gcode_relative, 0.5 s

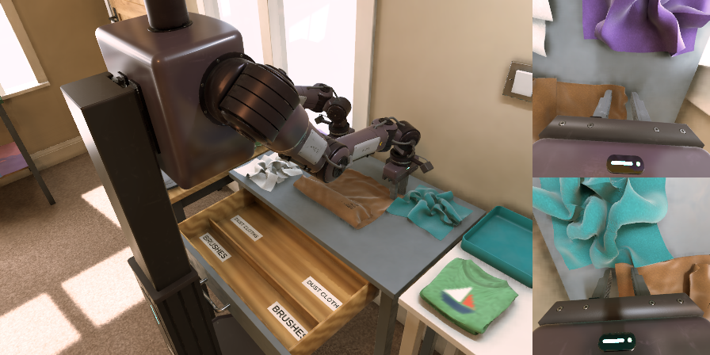R 610 -146 818, 2 0 -100, -100 0 -2, 34. L 605 100 818, 2 0 -100, 100 -1 2, 34. Base. Camera -238 -684 1613, 45 67 -59, 78 -61 -10

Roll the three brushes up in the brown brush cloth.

T1 G91 G1 X1.3 Y-0.7 Z0.0
T2 G91 G1 X0.3 Y0.1 Z-0.3
